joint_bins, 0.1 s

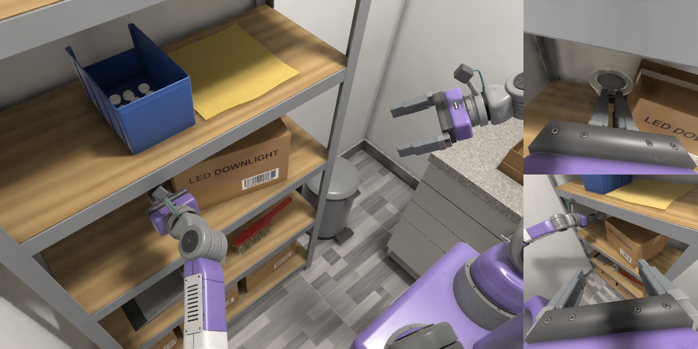R joints -7 -23 -6 140 47 30 87, 354 -108 362, 61 62 -49, 74 -66 8, 94. L joints 71 82 91 105 29 -41 55, 648 332 211, 97 0 -26, 0 -100 0, 14. Torso joints 197. Camera 85 468 933, 49 -39 -78, -62 -78 0

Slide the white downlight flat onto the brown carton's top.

128 128 128 128 128 128 128 255 122 126 130 133 127 118 133 1 128
